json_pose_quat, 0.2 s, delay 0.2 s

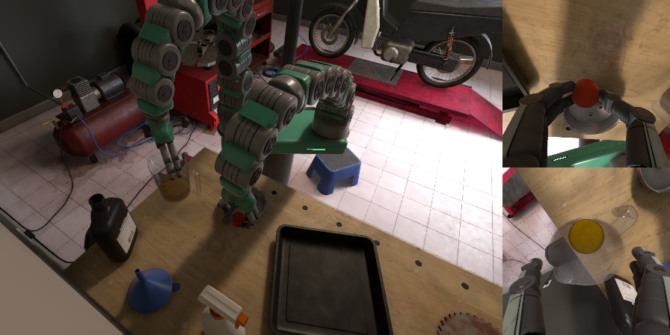R 443 -419 161, 3 -5 -100, 86 51 0, 126, tips 0 -76 146, 12 74 146, -12 74 147. L 609 -196 89, -11 -2 -99, -41 -91 7, 30, tips 0 24 145, 12 -23 147, -12 -23 147. Camera 1034 -179 740, -69 3 -72, 1 100 2
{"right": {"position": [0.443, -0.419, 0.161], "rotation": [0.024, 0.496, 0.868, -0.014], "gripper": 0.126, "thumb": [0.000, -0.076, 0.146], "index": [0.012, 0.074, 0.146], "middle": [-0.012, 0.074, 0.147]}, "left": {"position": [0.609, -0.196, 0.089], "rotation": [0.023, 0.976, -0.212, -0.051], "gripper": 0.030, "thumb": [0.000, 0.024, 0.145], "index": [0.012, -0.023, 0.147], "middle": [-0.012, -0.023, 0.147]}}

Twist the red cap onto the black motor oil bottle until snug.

{"right": {"position": [0.442, -0.419, 0.139]}, "left": {"gripper": 0.015, "thumb": [0.000, -0.005, 0.132], "index": [0.012, 0.002, 0.137], "middle": [-0.012, 0.002, 0.137]}}
